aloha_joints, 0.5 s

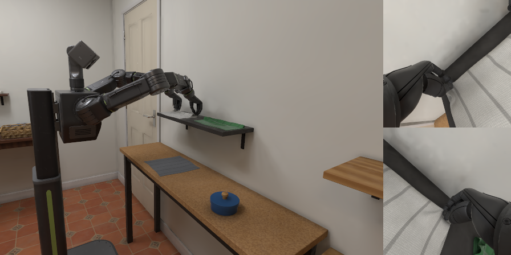R joints 123 34 -118 81 91 -60 48, 646 -182 329, 0 0 -100, 100 -1 0, 0, tips 14 43 101, 17 52 104, 4 37 103, -11 41 102, -24 44 92. L joints 121 11 -116 70 94 -62 59, 646 21 330, 0 0 -100, -100 1 0, 0, tips 16 -40 102, 20 -48 106, 3 -36 105, -10 -38 102, -23 -40 92. Torso joints 736. Base. Camera -125 -1242 519, 57 80 -20, 82 -57 3
[2.105, 0.190, -2.023, 1.217, 1.633, -1.087, 1.029, 0.00, 0.016, -0.040, 0.102, 0.020, -0.048, 0.106, 0.003, -0.036, 0.105, -0.010, -0.038, 0.102, -0.023, -0.040, 0.092, 2.145, 0.588, -2.062, 1.410, 1.593, -1.040, 0.836, 0.00, 0.014, 0.043, 0.101, 0.017, 0.052, 0.104, 0.004, 0.037, 0.103, -0.011, 0.041, 0.102, -0.024, 0.044, 0.092, 0.736, 0.000, 0.000, 0.000]

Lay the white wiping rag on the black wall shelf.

[2.075, 0.163, -2.013, 1.136, 1.636, -1.085, 0.982, 0.00, 0.017, -0.064, 0.088, 0.016, -0.028, 0.097, 0.005, -0.029, 0.100, -0.010, -0.038, 0.102, -0.023, -0.041, 0.092, 2.115, 0.558, -2.048, 1.336, 1.602, -1.034, 0.798, 0.00, 0.016, 0.062, 0.088, 0.017, 0.038, 0.099, 0.004, 0.033, 0.100, -0.011, 0.041, 0.102, -0.024, 0.044, 0.092, 0.736, 0.000, 0.000, 0.000]
